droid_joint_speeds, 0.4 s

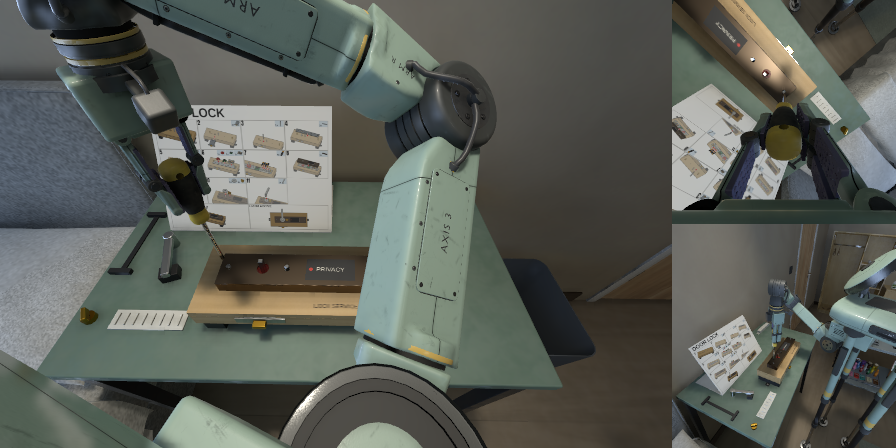R joints 0 113 -54 106 -55 115 -124, 404 315 305, 0 0 -100, -92 40 0, 31. Torso joints 606. Base. Head 22 48. Camera 229 29 534, 62 25 -74, 37 -93 0

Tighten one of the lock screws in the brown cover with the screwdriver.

[0.08, 0.02, -0.05, 0.07, 0.01, -0.10, -0.24, 1.00, 0.000, 0.000, 0.000, 0.000, 0.00, 0.00]
